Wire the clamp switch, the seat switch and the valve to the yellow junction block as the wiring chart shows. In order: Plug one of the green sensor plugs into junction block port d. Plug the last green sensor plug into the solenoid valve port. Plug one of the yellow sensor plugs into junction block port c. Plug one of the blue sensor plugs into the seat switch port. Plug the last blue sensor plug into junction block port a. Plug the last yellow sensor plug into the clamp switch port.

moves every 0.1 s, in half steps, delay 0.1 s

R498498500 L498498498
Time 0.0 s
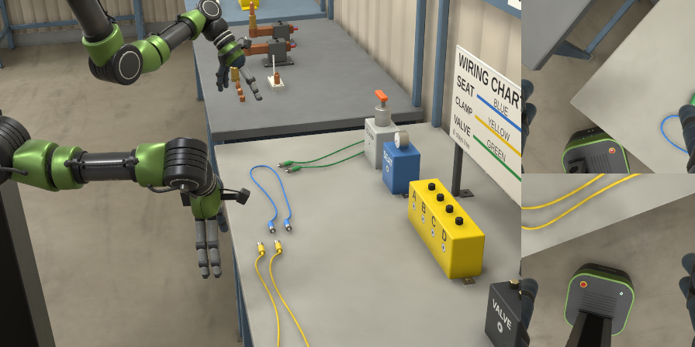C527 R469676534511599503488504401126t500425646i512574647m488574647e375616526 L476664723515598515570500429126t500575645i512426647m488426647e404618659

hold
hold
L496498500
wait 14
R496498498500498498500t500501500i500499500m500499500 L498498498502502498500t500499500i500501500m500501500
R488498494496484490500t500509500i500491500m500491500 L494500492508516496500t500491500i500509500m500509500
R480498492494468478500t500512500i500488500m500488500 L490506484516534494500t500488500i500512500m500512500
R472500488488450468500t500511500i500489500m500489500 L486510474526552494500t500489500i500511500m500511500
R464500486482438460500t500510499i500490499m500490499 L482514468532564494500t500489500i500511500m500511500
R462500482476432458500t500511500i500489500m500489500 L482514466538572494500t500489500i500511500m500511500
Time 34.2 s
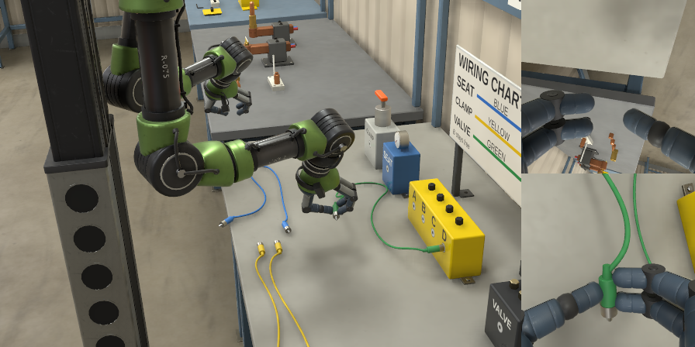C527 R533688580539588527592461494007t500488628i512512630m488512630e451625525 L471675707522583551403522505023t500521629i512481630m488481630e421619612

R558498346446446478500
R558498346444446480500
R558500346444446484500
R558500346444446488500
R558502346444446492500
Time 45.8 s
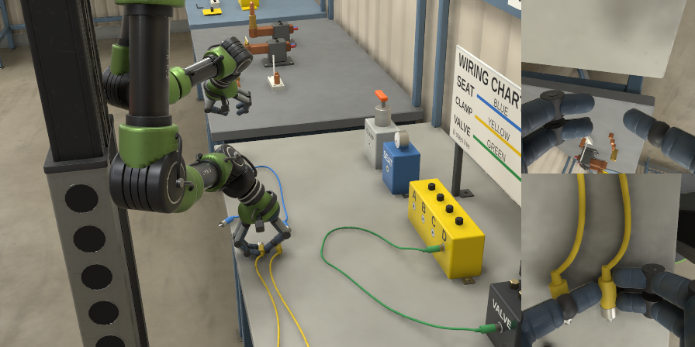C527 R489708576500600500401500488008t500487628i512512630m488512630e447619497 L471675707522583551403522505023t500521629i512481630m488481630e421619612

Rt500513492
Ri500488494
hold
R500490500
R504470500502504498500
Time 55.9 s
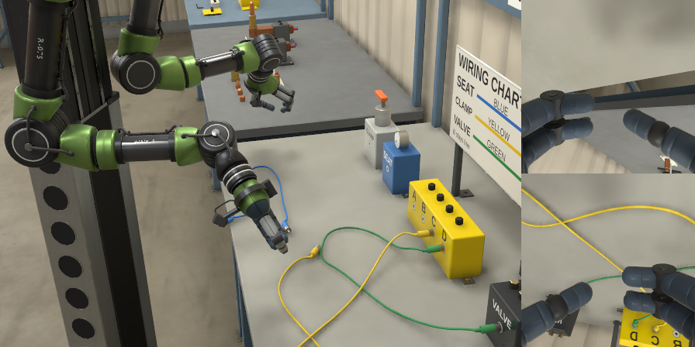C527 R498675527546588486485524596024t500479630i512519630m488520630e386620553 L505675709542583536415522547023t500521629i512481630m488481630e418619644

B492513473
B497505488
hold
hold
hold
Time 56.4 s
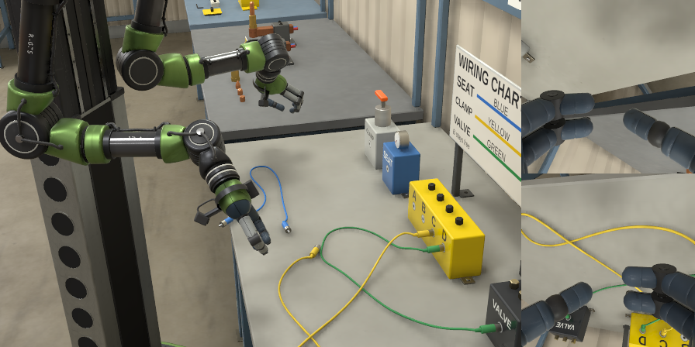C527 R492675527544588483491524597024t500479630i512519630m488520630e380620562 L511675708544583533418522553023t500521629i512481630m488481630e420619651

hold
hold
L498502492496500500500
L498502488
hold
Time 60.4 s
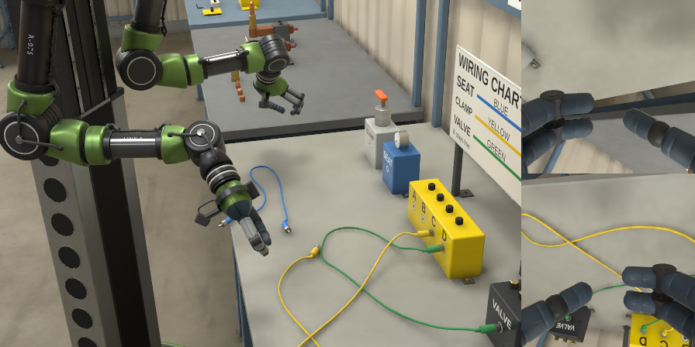C527 R492675526544588483491524597024t500479630i512519630m488520630e380620562 L511675705544584531418523553023t500521629i512481630m488481630e419619651

L570512428500556524500
L574516404502570526500
L566518384506580520500
L554518368508584514500
L534520360510586508500
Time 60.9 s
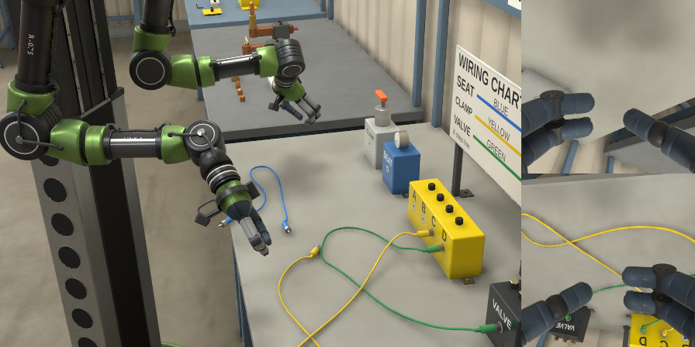C527 R492675527544588483491524597024t500479630i512519630m488520630e380620562 L523678690540590516441512580023t500521629i512481630m488481630e426622659

L520520356512588504500
L502520354512588502500
L488520354512588500500
L474520358512588496500
L462520360510588494500
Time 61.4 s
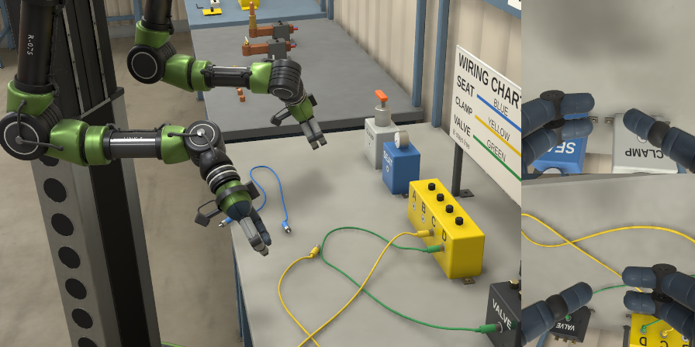C527 R492675526544588483491524597024t500479630i512519630m488520630e380620562 L528682660540591500498501600023t500521629i512481630m488481630e425621670

L450520366510588492500
L438520370510588492500
L426522378510588492500
L416522384510588490500
L408520396508586490500
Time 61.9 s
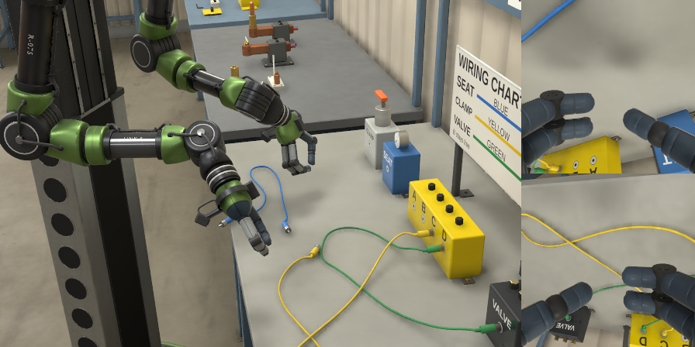C527 R492675526544588483491524597024t500479630i512519630m488520630e380620562 L518686631539590483556491582023t500521629i512481630m488481630e426619685

L406520406508584490500
L410518420506576492500
L418516434506568492500
L430512448504556494500
L444510460502544494500
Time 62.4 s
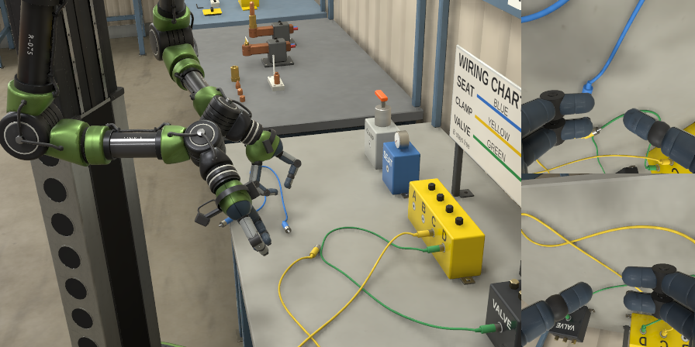C527 R492675527544588483491524597024t500479630i512519630m488520630e380620562 L500690612532590469590481538023t500521629i512481630m488481630e435616698

L464506476500528496500
hold
hold
hold
hold
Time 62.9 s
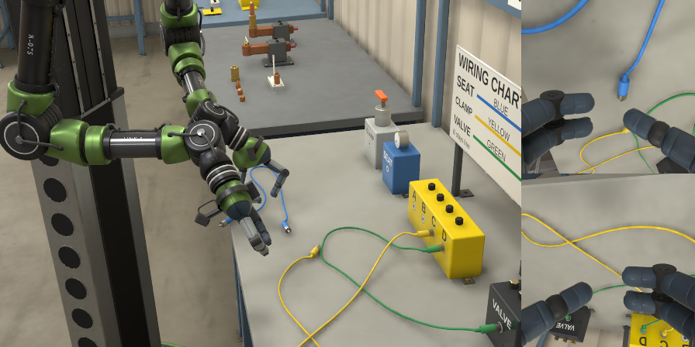C527 R492675526544588483491524597024t500479630i512519630m488520630e380620562 L493692607528589464596478519023t500521629i512481630m488481630e440615701

L478496518500500502500
L454490536500500504500
L430486556500502506500
L420484566498502506500
L420486568498502508500
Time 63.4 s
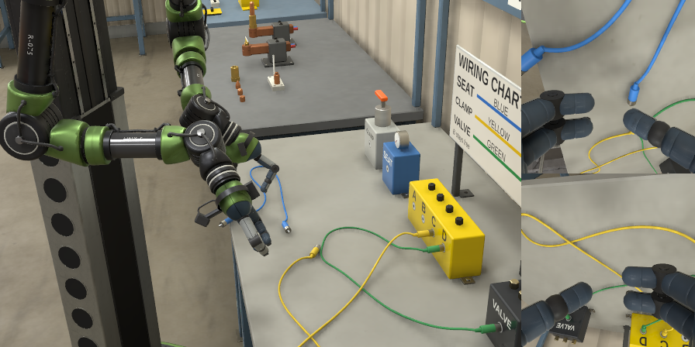C527 R492675526544588483491524597024t500479630i512519630m488520630e380620562 L485690612526590464596480519023t500521629i512481630m488481630e443613707

L428486562498502506500
L440488550498502506500
L452490538
L470494524
hold
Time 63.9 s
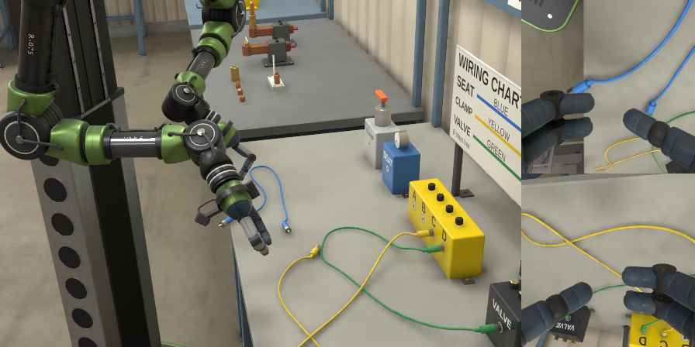C527 R492675527544588483491524597024t500479630i512519630m488520630e380620562 L472688624522590462597484518023t500521629i512481630m488481630e469606715

hold
hold
hold
hold
L498500500
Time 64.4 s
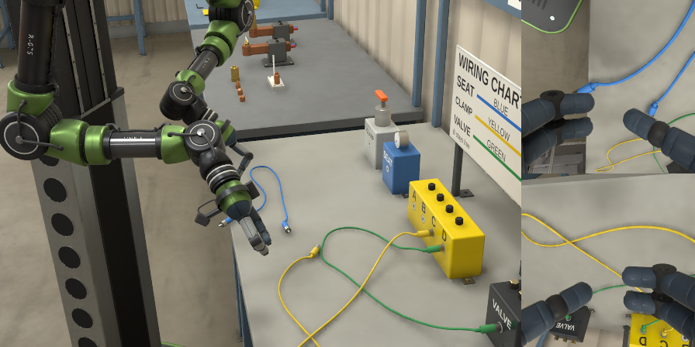C527 R492675527544588483491524597024t500479630i512519630m488520630e380620562 L471687625522590462597484518023t500521629i512481630m488481630e474605714

L498500498502504500500
L494504494504516496500
L490506488506530492500
L486510480508546486500
L484510476508558482500
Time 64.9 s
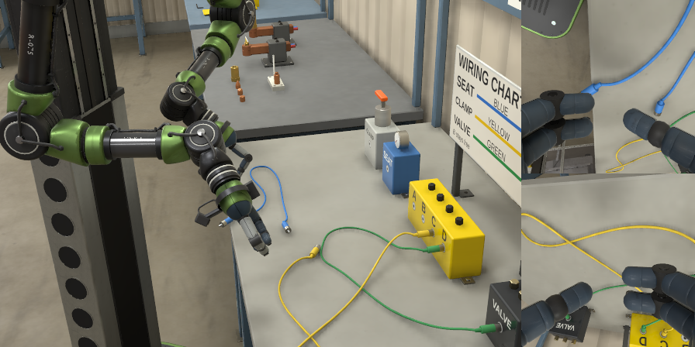C527 R492675527544588483491524597024t500479630i512519630m488520630e380620562 L470688623520590462598481507023t500521629i512481630m488481630e475605714

L482512474510564480500
L482512474508564478500
L484510476508558480500
L486510480506550484500
L488508484504540486500
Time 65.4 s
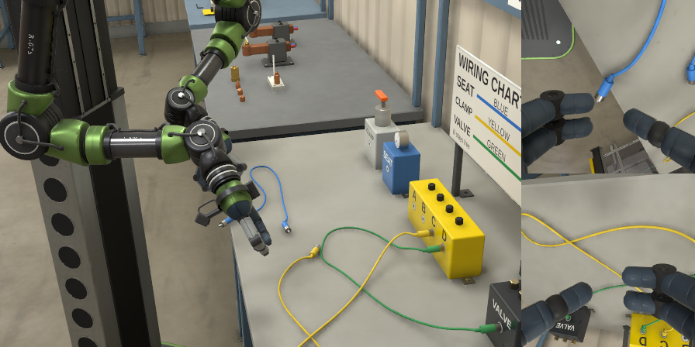C527 R492675527544588483491524597024t500479630i512519630m488520630e380620562 L467691618516590461588469465023t500521629i512481630m488481630e479604712

L490506488502532490500
L492504492502522494500
hold
L498500498500504498500
hold
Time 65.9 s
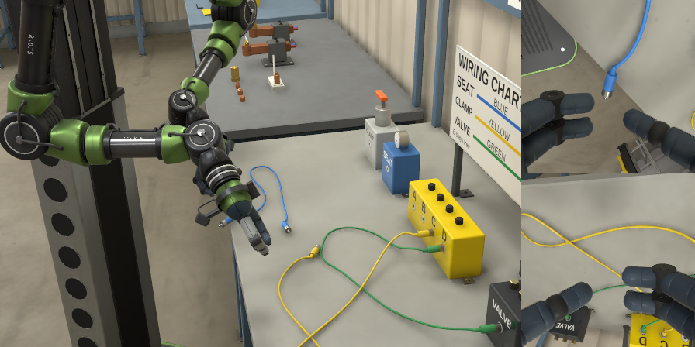C527 R492675527544588483491524597024t500479630i512519630m488520630e380620562 L465692616514590460578465449023t500521629i512481630m488481630e476604715

hold
hold
L502508494512502504500
L506518486524504506500
L510526478536506510500
